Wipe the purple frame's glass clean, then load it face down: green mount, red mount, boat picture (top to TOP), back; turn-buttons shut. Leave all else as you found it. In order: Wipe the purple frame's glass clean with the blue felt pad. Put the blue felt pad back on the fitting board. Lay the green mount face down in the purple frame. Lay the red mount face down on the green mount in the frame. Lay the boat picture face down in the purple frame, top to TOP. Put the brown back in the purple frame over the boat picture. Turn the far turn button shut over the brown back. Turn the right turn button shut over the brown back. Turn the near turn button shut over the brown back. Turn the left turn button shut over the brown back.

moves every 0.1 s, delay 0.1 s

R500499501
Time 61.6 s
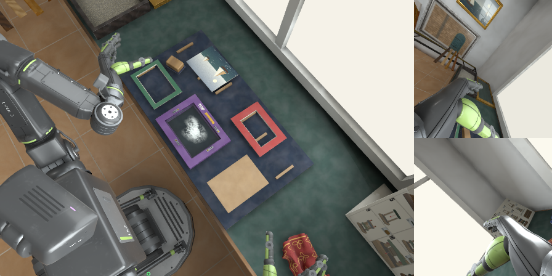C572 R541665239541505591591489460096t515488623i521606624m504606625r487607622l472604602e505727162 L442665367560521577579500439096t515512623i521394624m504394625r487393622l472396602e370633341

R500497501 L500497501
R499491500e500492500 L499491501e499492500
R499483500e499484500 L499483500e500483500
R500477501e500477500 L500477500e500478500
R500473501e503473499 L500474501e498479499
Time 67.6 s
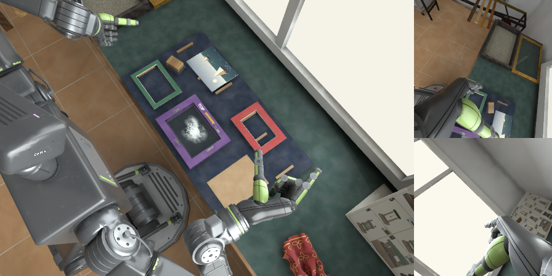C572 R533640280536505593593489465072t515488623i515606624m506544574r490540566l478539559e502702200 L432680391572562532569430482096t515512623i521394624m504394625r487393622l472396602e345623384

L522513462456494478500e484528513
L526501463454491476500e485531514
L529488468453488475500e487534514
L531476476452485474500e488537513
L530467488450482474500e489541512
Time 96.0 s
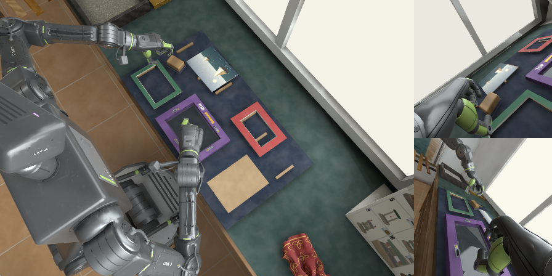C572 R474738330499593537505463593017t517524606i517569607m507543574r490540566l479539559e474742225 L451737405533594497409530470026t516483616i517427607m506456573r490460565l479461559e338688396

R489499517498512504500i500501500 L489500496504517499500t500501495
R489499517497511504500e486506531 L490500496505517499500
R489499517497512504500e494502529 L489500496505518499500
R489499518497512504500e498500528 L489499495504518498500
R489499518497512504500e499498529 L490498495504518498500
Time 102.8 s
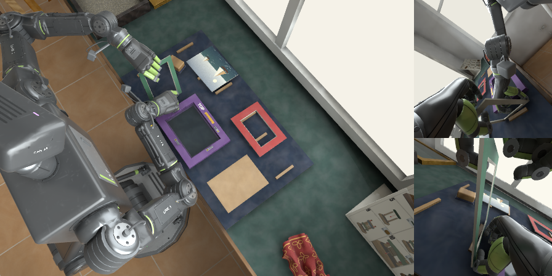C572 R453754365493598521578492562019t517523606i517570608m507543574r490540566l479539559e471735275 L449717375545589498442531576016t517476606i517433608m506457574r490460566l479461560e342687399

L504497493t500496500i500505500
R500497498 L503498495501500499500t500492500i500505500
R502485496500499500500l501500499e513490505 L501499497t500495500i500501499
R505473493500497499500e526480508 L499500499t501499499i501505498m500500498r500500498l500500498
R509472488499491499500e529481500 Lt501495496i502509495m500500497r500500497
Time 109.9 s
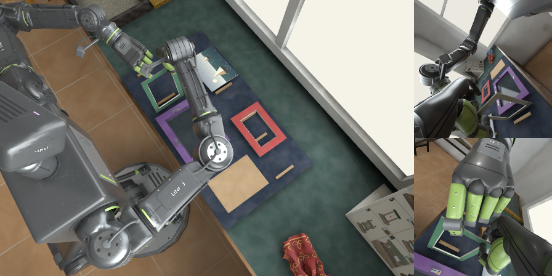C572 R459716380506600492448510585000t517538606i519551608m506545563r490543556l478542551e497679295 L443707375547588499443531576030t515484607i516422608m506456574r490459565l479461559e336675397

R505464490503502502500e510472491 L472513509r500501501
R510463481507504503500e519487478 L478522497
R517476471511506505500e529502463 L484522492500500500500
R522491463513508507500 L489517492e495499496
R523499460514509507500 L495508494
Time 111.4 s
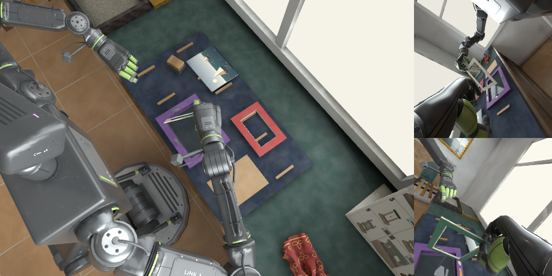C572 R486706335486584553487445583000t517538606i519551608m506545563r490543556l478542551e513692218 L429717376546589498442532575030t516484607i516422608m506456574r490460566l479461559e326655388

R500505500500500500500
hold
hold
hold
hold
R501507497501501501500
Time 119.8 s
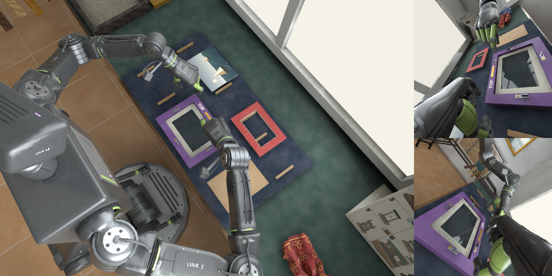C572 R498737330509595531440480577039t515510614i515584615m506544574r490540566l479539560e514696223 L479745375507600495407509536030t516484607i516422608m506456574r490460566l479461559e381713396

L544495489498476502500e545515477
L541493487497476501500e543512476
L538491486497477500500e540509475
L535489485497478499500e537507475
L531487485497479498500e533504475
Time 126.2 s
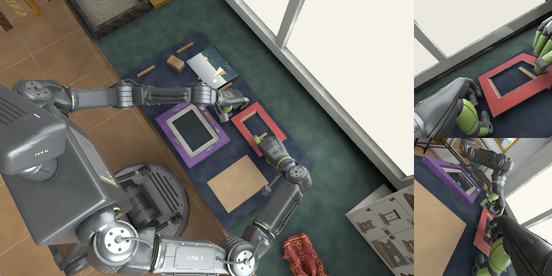C572 R543754320499595532444473578031t516515607i516578608m506544574r490540566l478539560e513702232 L522755357518598487416508447019t516477606i517429607m506456575r490460566l478461559e418730362

R495499505t499501500 L499497498
R495499504 Lt500499499
R495498504
R496494503 Li500501501
R497489502
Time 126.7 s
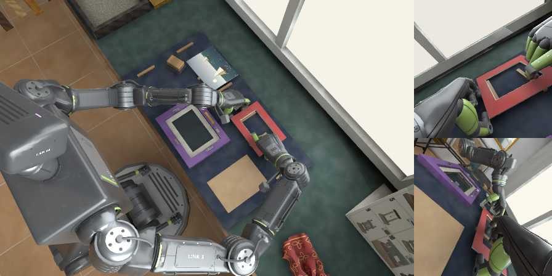C572 R542754322498595532444473578031t515516607i516578608m506544574r490540566l478539560e513703233 L522754355518597487416509446020t517477607i517428607m506456575r490460566l478461559e418730362

R498485501
R498484502
R497482503t500501499e504491500
R496480505e504490499
R493478508501501499500e503492498
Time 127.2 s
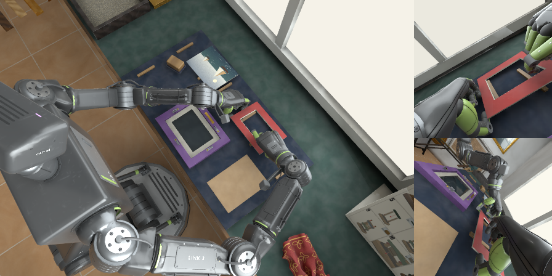C572 R541747323498595532444473578031t516515607i516578608m506544574r490540566l478539560e514700231 L522755356518597487416509446020t517477607i517429608m506456575r490460566l478461559e418730362

R491476511503501497500e502493497 Li500502499
R490474513504501496500 L500497497500500499500
R488476515504501496500
R486477518505502496500
R484477522505502496500t499502500 Li501503498
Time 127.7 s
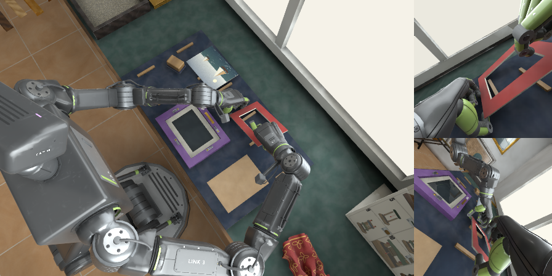C572 R538735327504593536445473579032t517514607i516578608m506544574r490540566l478539560e515695229 L522755357518598488417508445020t517477606i516428609m506456575r490460566l478461559e418730362

R482478524505501495500t499506499i500496499m500500499r500500499l500500499 Li501505498
R483481522505501495500t500505499m500500497r500500498l500500498 Li501503498
R487479517505502495500t501505499i501495499r500500497l501500497 Li500499500
R487480515505502496500t501503500i501496501m500500501r500500501l501500501
R487482515505502496500t501503500i501496501
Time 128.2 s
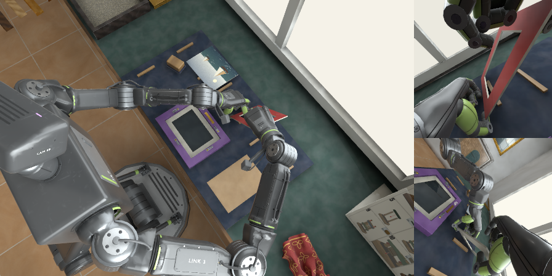C572 R530723339514589544445470578023t516521606i517573607m506544572r490540564l479539558e516693230 L522754355519597487416509446019t516477607i517430607m506456575r490460566l478461559e418730362

R488486516504502496500i500495500l500500502e503492506
R488489516503502496500t500502500i500495500e503492507
R488490514503502496500t500507500i500495500e501498506
R490492511503501497500t500503500i500495500e501499507
R492495509503501498500t501508500i501495500
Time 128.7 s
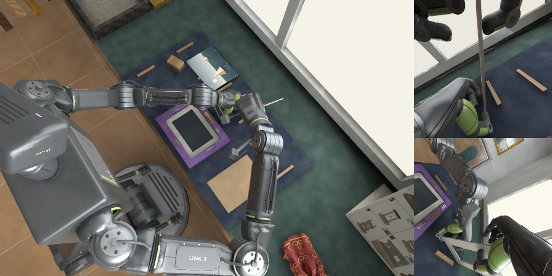C572 R525717347522585549445469578016t517525607i517567608m506544574r490540566l479539560e517690232 L522754355519597487416509446019t516477607i517429607m506456575r490460566l478461559e418730362

R494497506t500498500i501495500
R496498503501500499500t500501498i500498498m500499499r500500499l500500499 L498496500
Rt501507496i501494496m500499497r500500497l500500497 L496484503500502500500i499500501
R499500499t501509496i501494496m500500497 L493472507501504500500
Rt501512495i502491495m500500497r500500497l501500497 L489472510503509500500
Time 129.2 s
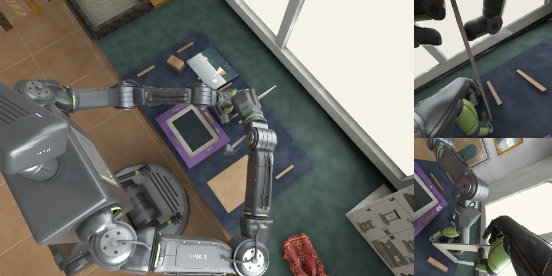C572 R523716349524583551445468577009t517528606i519559605m506545573r490540564l479539558e517690233 L521750356518597487415509448019t516477607i517429608m506456575r490460566l478461559e419728364

R498499501t501512495i501492496m500500497r500500497l501501498 L485479511504515501500e491489525
Rt501513495i501491497m500500497r500500497l501501498 L483484513504518501500
Rt501514495i501492499m500500497r500500497l500500498 L483486513505519501500
R499498500t501513495i501491498m500500497r500500497l500500498 L485487512505519501500
Rt502514493i502490496m500500497l500500498 L488485510505518501500
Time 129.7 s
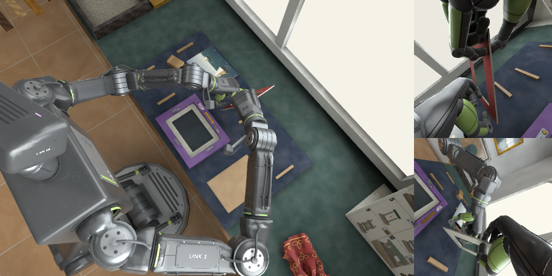C572 R523716350524583551445468577000t518536604i520551603m506546569r491540560l479540555e517690234 L514741362514599491405511472019t516477607i517429608m506456575r490460566l478461559e414724375

Rt502516491i502488493m500500497r499501498l500501498 L492483509504518501500
L495482508504519501500
Rm500500498l500501499 L499481507505518500500
Rr500501499l500501499 L502480505505518500500
L504478504505518501500
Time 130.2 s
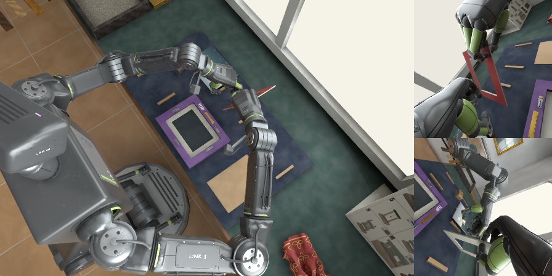C572 R523716350524583551445468577000t518536606i520550605m506547566r490541557l478541552e517690234 L511731368510599497401510511019t516477607i517429608m506456575r490460566l478461559e414714384

L506477504505518501500
Ri503488492m500499498r500502499 L508477503505518501500
L508477502505519501500
L510477500505519500500
L512477498505518500500
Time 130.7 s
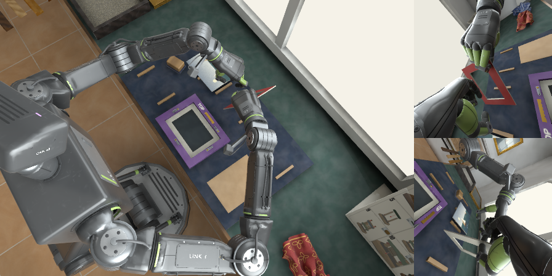C572 R523716350524583551445468577000t518536606i520550605m506547565r490543556l478542551e517690233 L515721370507600503409506542019t516477607i517429608m506456575r490460566l478461559e421704385

L517478492505518501500
L523480485505518501500
L530484477504516500500
L534488473503513500500
L529491475503510500500
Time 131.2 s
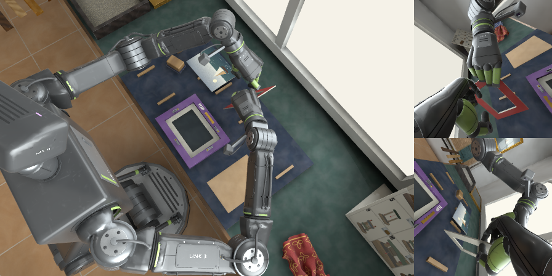C572 R523716350524583551445468577000t518536606i520550605m506547565r490543556l478542551e517690233 L527710364508599509428499570019t516477607i517429608m506456575r490460566l478461559e438688376

L521493481502507499500e520469471
L510496491501503499500e509479485
Le503493494
hold
hold
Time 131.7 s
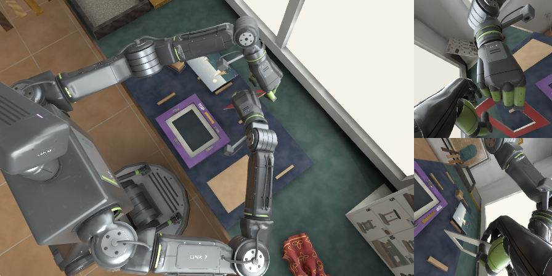C572 R523715349524582551445468577000t518536606i520550605m506547565r490543556l478542551e517690234 L537708356509599511437497577019t516477607i517429608m506456575r490460566l478461559e447675364

hold
hold
hold
R498499499t501517491i503487491 L496499500
hold
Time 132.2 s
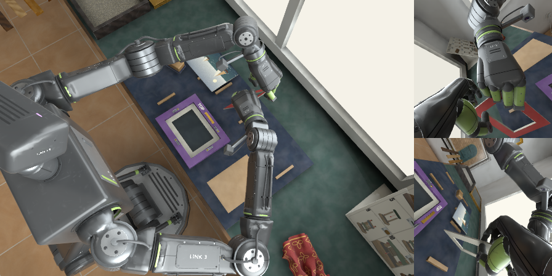C572 R523716349524583551445468577000t518536606i520550605m506547565r490543556l478542551e517690233 L537708355509599511437497577019t516477607i517429608m506456575r490460566l478461559e447676364

hold
hold
R494496497496500497500 L495496496499500501500
R488494494491499493500 L491493492499501502500
R484491491488499491500 L489491490498501503500e498494504
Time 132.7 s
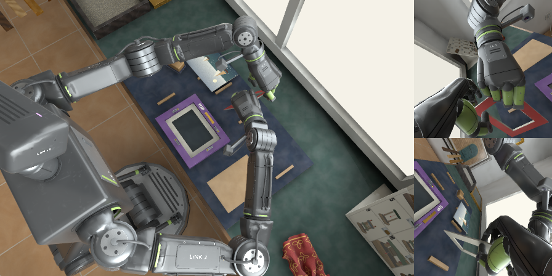C572 R523715349525583549445470578000t518536606i520550606m506547565r490543556l478542551e517689233 L536707355508599511437497577019t516477607i517429608m506456575r490460566l478461559e447676365

R483491491486499491500 L488491489497500503500e499493506
R485492491488499492500 L489491491498500503500e499493504
R488494493490499493500 L491494493498501503500e499495501
R493497496 L495497496
R496498499498500499500
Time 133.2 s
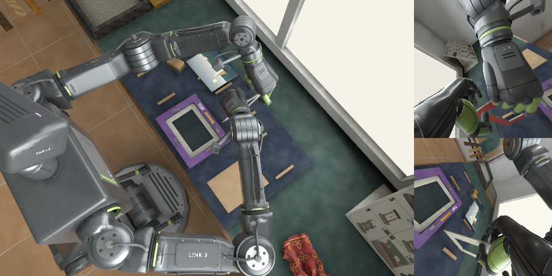C572 R516712343538587531441497580000t518536606i520550606m506547565r490543556l478542551e519679236 L532704350503600507438496578019t516477607i517429608m506456575r490460566l478461559e445674368

hold
hold
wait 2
R498499501
R497499502
Ri503487489m500499498
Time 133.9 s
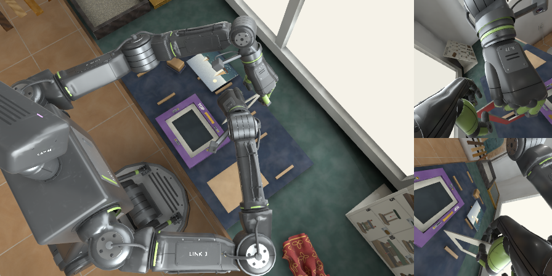C572 R515712343539587530441499580000t518536606i520550606m506547565r490543556l478542551e519679237 L531704349502600507438496578019t516477607i517429608m506456575r490460566l478461559e445674368

hold
hold
L500504501
L501510501499500500500t501496500i501504500e502497498
R499499500 L500511501t501496499i501505498m500500499r500500499e499499500
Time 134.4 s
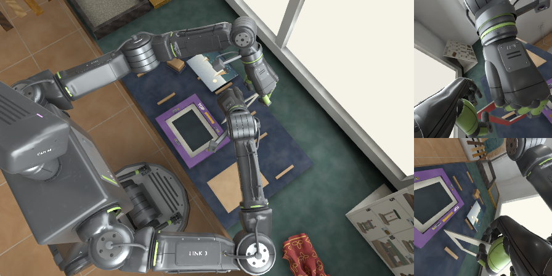C572 R515712343539587530441499580000t518536606i520550605m506546565r490543556l478542551e519679237 L532705350502600506438496578019t517477607i517429608m506456575r490460566l478461559e445674368

L498509502t501497500i501503500e498503502
L497510501t500496498i500505498m500500499r500500499e498503502
L497508501t500499500i500500501m500500501r500500501
L497503500t500498499i501504499m500500499r500500499l501500499
Lt500502501i500498501m500500501r500500501l501500500
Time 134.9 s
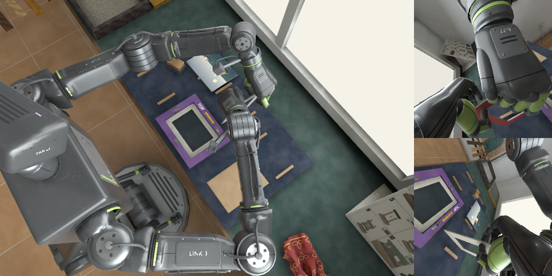C572 R515712343539587530441499580000t518536607i520550605m506546565r490543556l478542551e519678237 L532711350502600506438497578011t517471606i518435607m506456574r490460566l478461559e444675369

hold
Lt500496501i500504501m500500501r500500501
Lt500496500i500505500
Lt500496500i500505500
Lt500497500i500505500
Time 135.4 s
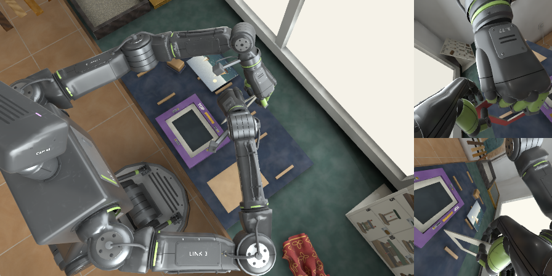C572 R515712343539587530441499580000t518536607i520550605m506546565r490543556l478542551e519678237 L532711350502600506438497578007t517469606i518438608m506456574r490460566l479461559e444675370

Rt500516491 Li501505500
Lt500498500i501505500
Lt500502500i501505500
Li500505500
Lt500498499i500502499r500500499
